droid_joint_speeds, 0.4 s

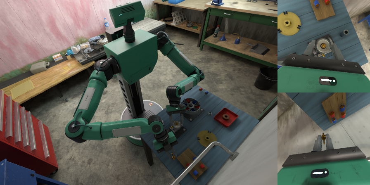R joints 79 50 -85 108 -129 70 -94, 677 -241 148, 58 1 -82, 31 92 23, 14. L joints 51 16 -66 112 -147 89 44, 546 -60 106, 46 -30 -84, -54 -84 0, 55. Torso joints 628. Base. Camera 812 -440 885, -60 34 -72, 60 79 -14

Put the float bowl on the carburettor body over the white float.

[0.00, 0.00, 0.00, 0.00, 0.00, 0.00, 0.00, 1.00, 0.08, -0.09, 0.00, 0.23, 0.09, 0.21, 0.06, 0.27, 0.000, 0.000, 0.000, 0.000]
